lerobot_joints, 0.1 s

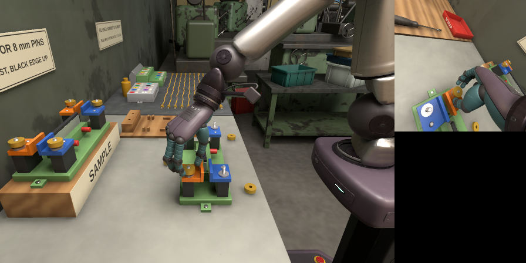R joints 21 16 24 114 34 25 -64, 507 76 101, 0 -2 -100, 81 59 -2, 33, tips 14 22 124, 23 71 126, 6 70 126, -10 40 66, -21 39 60. Torso joints 624. Base. Camera 502 531 408, -3 -90 -44, -100 2 1
{"j1.pos": 20.9, "j2.pos": 16.0, "j3.pos": 23.7, "j4.pos": 113.5, "j5.pos": 33.5, "j6.pos": 25.1, "j7.pos": -63.6, "grip.pos": 34, "thumb_x.pos": 13.9, "thumb_y.pos": 22.3, "thumb_z.pos": 123.9, "index_x.pos": 23.4, "index_y.pos": 70.6, "index_z.pos": 125.9, "middle_x.pos": 5.7, "middle_y.pos": 70.3, "middle_z.pos": 125.9, "ring_x.pos": -9.6, "ring_y.pos": 40.4, "ring_z.pos": 65.9, "little_x.pos": -21.3, "little_y.pos": 39.0, "little_z.pos": 59.7, "t1.pos": 624.2, "forward.pos": 0.0, "left.pos": 0.0, "turn_left.pos": 0.0}

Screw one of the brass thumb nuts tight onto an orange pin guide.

{"j1.pos": 29.7, "j2.pos": 26.1, "j3.pos": 31.3, "j4.pos": 102.0, "j5.pos": 30.1, "j6.pos": 47.3, "j7.pos": -91.5, "grip.pos": 37, "thumb_x.pos": 13.7, "thumb_y.pos": 19.9, "thumb_z.pos": 124.1, "index_x.pos": 23.4, "index_y.pos": 70.4, "index_z.pos": 125.9, "middle_x.pos": 5.8, "middle_y.pos": 69.6, "middle_z.pos": 125.7, "ring_x.pos": -9.7, "ring_y.pos": 39.7, "ring_z.pos": 66.2, "little_x.pos": -21.1, "little_y.pos": 39.0, "little_z.pos": 59.8, "t1.pos": 624.2, "forward.pos": -0.1, "left.pos": 0.0, "turn_left.pos": 0.0}
